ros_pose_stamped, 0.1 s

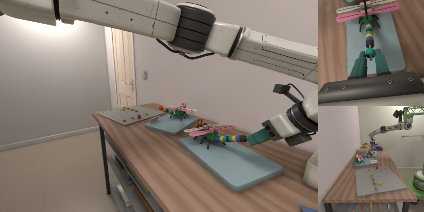R 907 26 125, -7 71 -70, 100 10 0, 23. Base. Camera 518 -273 325, 27 93 -23, 96 -28 -1
pose: {position: {x: 0.9074, y: 0.0262, z: 0.1248}, orientation: {x: -0.619, y: -0.684, z: -0.259, w: 0.285}}
gripper: {position: 0.0235}
base: {forward: 0.0000, left: 0.0000, turn_left: 0.000}

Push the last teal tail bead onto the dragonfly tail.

pose: {position: {x: 0.9073, y: 0.0259, z: 0.1248}, orientation: {x: -0.619, y: -0.685, z: -0.260, w: 0.284}}
gripper: {position: 0.0332}
